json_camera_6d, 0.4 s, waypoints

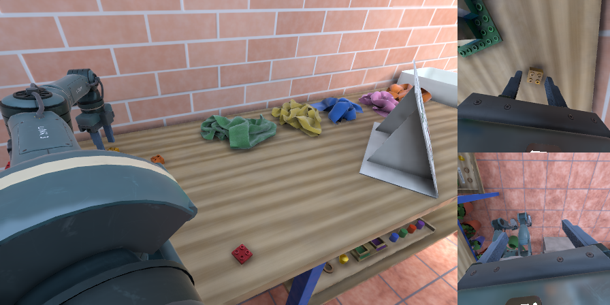R 420 225 -33, 0 82 57, 59 46 -67, 110. L -409 -30 746, 0 82 57, 12 -57 82, 47. Base. Head 54 34. Camera 445, 0 -82 -57
{"right": {"position": [0.420, 0.225, -0.033], "rotation": [0.808, -0.333, 0.486, 0.589, 0.458, -0.666], "gripper": 0.110}, "left": {"position": [-0.409, -0.030, 0.746], "rotation": [-0.992, -0.070, 0.103, 0.124, -0.565, 0.816], "gripper": 0.047}, "base": [0.000, 0.000, 0.000], "head": [0.940, 0.601]}

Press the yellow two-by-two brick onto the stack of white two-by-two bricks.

{"right": {"position": [0.420, 0.225, -0.032], "rotation": [0.808, -0.333, 0.486, 0.589, 0.458, -0.666], "gripper": 0.110}, "left": {"position": [-0.401, -0.014, 0.761], "rotation": [-0.992, -0.070, 0.101, 0.123, -0.565, 0.816], "gripper": 0.047}, "base": [0.000, 0.000, 0.000], "head": [0.939, 0.601]}
